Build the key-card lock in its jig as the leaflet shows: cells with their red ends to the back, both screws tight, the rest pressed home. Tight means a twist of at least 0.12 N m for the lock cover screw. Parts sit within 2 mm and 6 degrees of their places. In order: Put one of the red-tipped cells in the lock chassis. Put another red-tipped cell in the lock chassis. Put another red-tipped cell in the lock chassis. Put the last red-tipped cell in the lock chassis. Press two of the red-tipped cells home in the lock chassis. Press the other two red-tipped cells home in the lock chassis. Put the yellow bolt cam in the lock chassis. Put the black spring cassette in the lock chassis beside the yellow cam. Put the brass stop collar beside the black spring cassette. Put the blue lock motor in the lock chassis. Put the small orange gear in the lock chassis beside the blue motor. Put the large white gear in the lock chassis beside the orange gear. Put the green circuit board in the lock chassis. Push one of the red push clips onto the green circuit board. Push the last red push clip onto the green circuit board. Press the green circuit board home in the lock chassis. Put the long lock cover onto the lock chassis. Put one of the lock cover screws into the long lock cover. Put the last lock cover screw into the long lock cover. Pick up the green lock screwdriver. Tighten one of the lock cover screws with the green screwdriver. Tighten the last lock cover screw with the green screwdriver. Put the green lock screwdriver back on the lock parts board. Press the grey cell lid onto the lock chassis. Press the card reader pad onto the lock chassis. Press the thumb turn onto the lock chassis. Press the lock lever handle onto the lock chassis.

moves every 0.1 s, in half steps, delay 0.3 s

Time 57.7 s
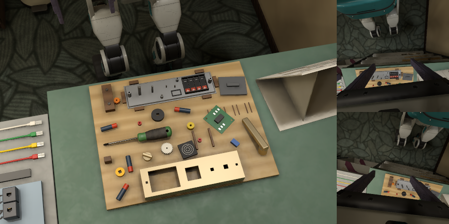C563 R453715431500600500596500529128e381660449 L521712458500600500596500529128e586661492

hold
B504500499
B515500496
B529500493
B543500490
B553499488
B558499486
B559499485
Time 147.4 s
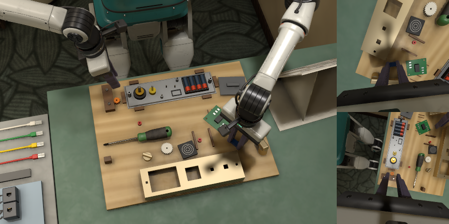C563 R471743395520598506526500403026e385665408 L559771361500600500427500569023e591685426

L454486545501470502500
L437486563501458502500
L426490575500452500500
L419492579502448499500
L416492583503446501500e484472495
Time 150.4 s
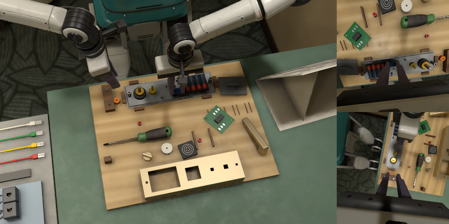C563 R471743395520598506526500403026e385666408 L516769403500600501402500479023e583674423

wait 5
L501502502
L501506502
L501512502
L501518502
L501520502
L501522502
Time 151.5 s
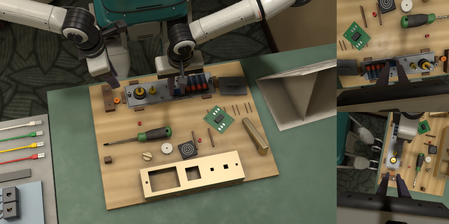C563 R471743395520598506526500403026e385665408 L516770403500600500402500479023e583674423

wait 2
L501518502
R501500497 L501514502500500500500
L501508502
L501502502
L499498503
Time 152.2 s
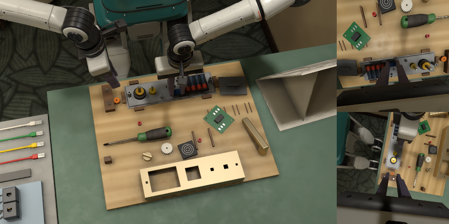C563 R471743396520598505526500403026e385666408 L516770402500600500402500479023e583674423

L499496503
hold
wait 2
L501498502
L501500502500500500510
L501500502500500500506
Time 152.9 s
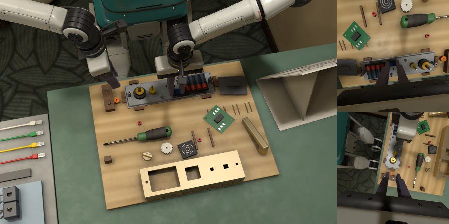C563 R471743395520598506526500403026e385666408 L516770402500600500402500479023e583674423

hold
hold
hold
hold
hold
hold
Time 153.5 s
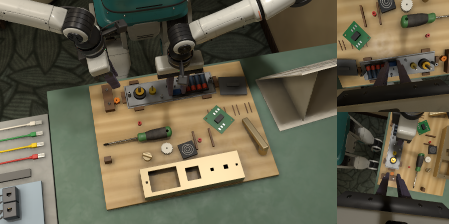C563 R471743395520598506526500403026e385666408 L516770403500600500402500479029e583674423

hold
R500514500499502503504 L500492500
R500530500 L500484500
R500548500499504504500 L503470497500502500500
R497560499498506507500e519510481 L510460491500508500515
R500558500498504507500e523508480 L527456479500518500500
R500546500497504505500e520506485 L543454465500528500500
R500530500 L560454451500540500500
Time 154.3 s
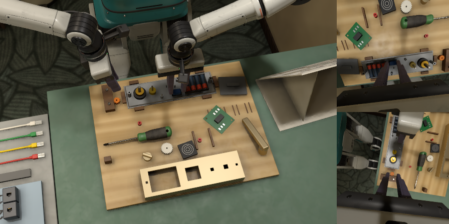C563 R471753395517599504523500403030e388668404 L517764402500600500402500481029e584671424

R500518500499502503500 L574456442500548500500
L580456436500552500500
L582456435499554498500e526494521
L579460438499554498500e518496515
L572462443499550498500e512498511
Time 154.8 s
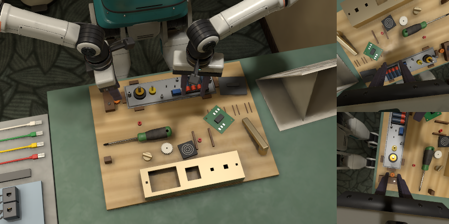C563 R471760395513599502521500402030e391669402 L532752390499600500401499514044e595670432

L560470451499540498500
L546474462499532498500
L532484475499522498500
L518490486500512500500
L508496493
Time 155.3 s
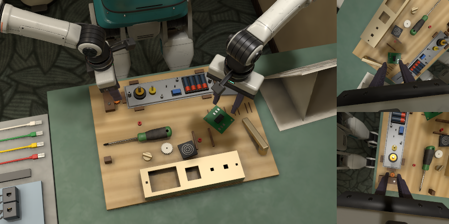C563 R471760395513599502521500402030e391669402 L552742374500600500418500558044e598669434

hold
L500500500499500498500
hold
R500502500
R500508500
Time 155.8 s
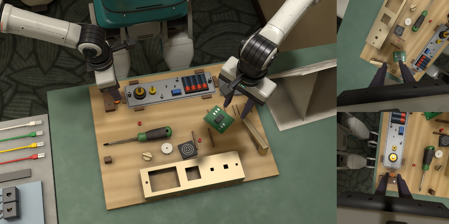C563 R471760395513599502521500402030e391669402 L555740372500600500421500562044e598669434

R500518500
R500528500
R500534500502498499500
R500532500
R499528498
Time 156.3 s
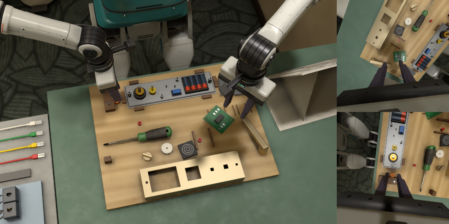C563 R471764395513599503521500402030e392670401 L555740372500600500421500562044e598669434

R500522500
R500516500
R500510500
R500506500
hold
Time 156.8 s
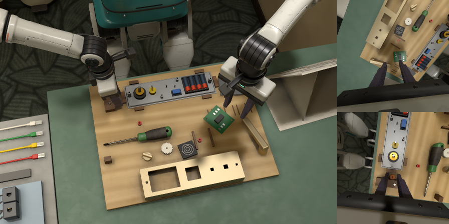C563 R471771395514599504522500402030e393674399 L555740372500600500421500562044e597669434

hold
R500500500500500500480
hold
hold
hold
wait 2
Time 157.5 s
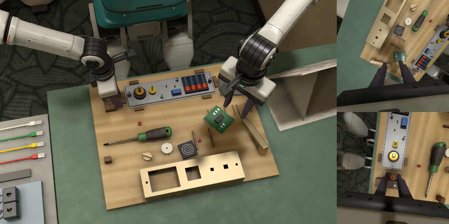C563 R471772395514599503522500402019e393675399 L555740372500600500421500562044e598669434

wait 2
R500488500
R500472500
R500450500
R501434502e490466516
R508436504500492500500e497466511
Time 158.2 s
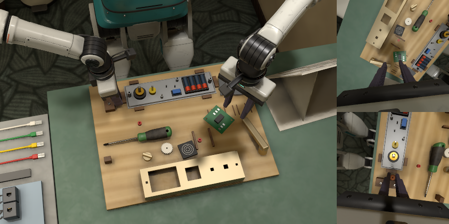C563 R471769395514599503522500402018e393673400 L555740372500600500421500562044e598669434

R518446504500482500500e511474503
R532466508500468500500
R547486514500456500500
R559502519500444500500
R566512520500436500500
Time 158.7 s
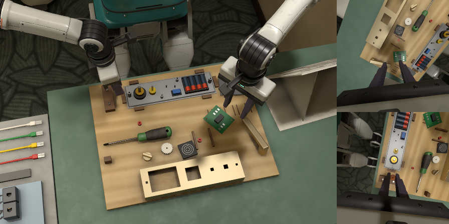C563 R475754396513599505535500406018e394666401 L555740372500600500421500562044e597669434

R568516522500432500500
R568516522500432500500e581512471
R568516520499434498500e581514478
R568516520499434498500e585518483
R568516520499434498500e582520488
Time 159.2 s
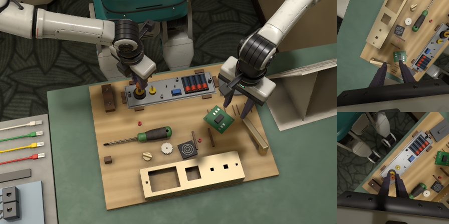C563 R492756402507599511582501442018e415669392 L555740372500600500421500562044e597669434

R565514519500434500500e584520493
R558514517500442500500
R547516514499454498500
R530516509499468498500
R518514504499482498500
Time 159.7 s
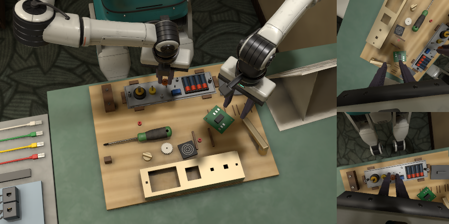C563 R510761408499599514600501499018e438674390 L555740372500600500421500562044e597669434

R509514501499492498500
R502512499
R500508500
R500506500
hold
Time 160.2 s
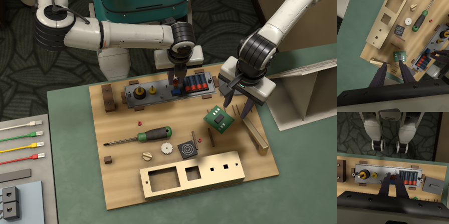C563 R515765409498599514599500516018e444678390 L555740372500600500421500562044e597669434

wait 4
R498500501
R498502501
R500504500
R500508500
R500510500
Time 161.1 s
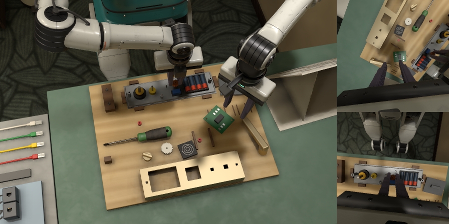C563 R514765409498599514599500516018e444678390 L555740372500600500421500562044e598669434

R498512501
R500510500
R500508500
R500504500501500502500
hold
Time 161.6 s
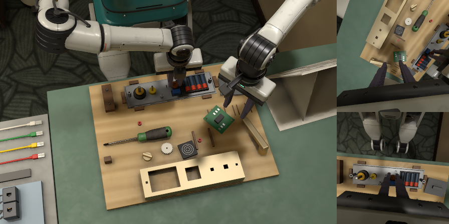C563 R514768409498599514599499516018e444679390 L555740372500600500421500562044e598669434

hold
R500502500
R500504500
R500508500
R500510500
R500508500
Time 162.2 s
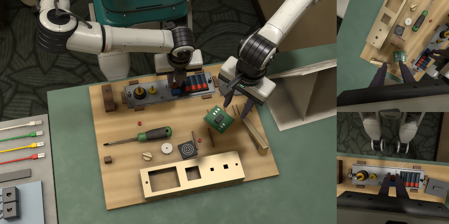C563 R514769409498599514599500516018e445680390 L555740372500600500421500562044e597669434

R500506500
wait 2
R500504500
R500500500500500500510
R500500500500500500506
hold
L500500500
